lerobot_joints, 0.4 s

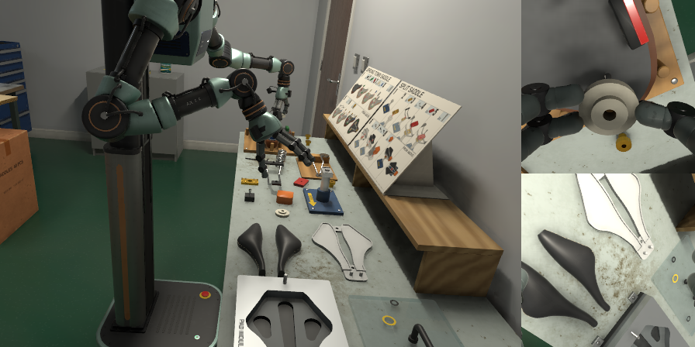R joints -28 26 143 7 -81 53, 379 -300 208, 55 -11 -83, 68 -51 52, 126, tips 0 -75 146, 12 74 147, -12 74 147. L joints 8 53 69 52 -84 -136, 426 612 119, 2 2 -100, 48 87 3, 36, tips 0 28 130, 12 -25 131, -12 -25 130. Torso joints 858. Base. Camera 280 -1225 557, 4 93 -38, 100 -1 9
{"right_j1.pos": -27.9, "right_j2.pos": 26.4, "right_j3.pos": 143.2, "right_j4.pos": 6.6, "right_j5.pos": -81.4, "right_j6.pos": 53.2, "right_grip.pos": 100, "right_thumb_x.pos": 0.0, "right_thumb_y.pos": -74.9, "right_thumb_z.pos": 145.6, "right_index_x.pos": 11.5, "right_index_y.pos": 73.7, "right_index_z.pos": 146.7, "right_middle_x.pos": -11.5, "right_middle_y.pos": 73.7, "right_middle_z.pos": 146.7, "left_j1.pos": 8.3, "left_j2.pos": 53.1, "left_j3.pos": 68.9, "left_j4.pos": 51.9, "left_j5.pos": -84.0, "left_j6.pos": -135.7, "left_grip.pos": 29, "left_thumb_x.pos": 0.0, "left_thumb_y.pos": 28.1, "left_thumb_z.pos": 130.1, "left_index_x.pos": 11.5, "left_index_y.pos": -24.8, "left_index_z.pos": 130.5, "left_middle_x.pos": -11.5, "left_middle_y.pos": -25.2, "left_middle_z.pos": 130.3, "t1.pos": 857.7, "forward.pos": 0.0, "left.pos": 0.0, "turn_left.pos": 0.0}

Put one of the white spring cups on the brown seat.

{"right_j1.pos": -28.0, "right_j2.pos": 26.4, "right_j3.pos": 143.3, "right_j4.pos": 6.6, "right_j5.pos": -81.4, "right_j6.pos": 53.3, "right_grip.pos": 100, "right_thumb_x.pos": 0.0, "right_thumb_y.pos": -74.9, "right_thumb_z.pos": 145.6, "right_index_x.pos": 11.5, "right_index_y.pos": 73.6, "right_index_z.pos": 146.8, "right_middle_x.pos": -11.5, "right_middle_y.pos": 73.6, "right_middle_z.pos": 146.8, "left_j1.pos": 10.0, "left_j2.pos": 49.0, "left_j3.pos": 63.6, "left_j4.pos": 47.7, "left_j5.pos": -80.7, "left_j6.pos": -138.6, "left_grip.pos": 17, "left_thumb_x.pos": 0.0, "left_thumb_y.pos": 24.6, "left_thumb_z.pos": 129.1, "left_index_x.pos": 11.5, "left_index_y.pos": -21.5, "left_index_z.pos": 129.6, "left_middle_x.pos": -11.5, "left_middle_y.pos": -23.1, "left_middle_z.pos": 129.9, "t1.pos": 857.7, "forward.pos": 0.0, "left.pos": 0.0, "turn_left.pos": 0.0}
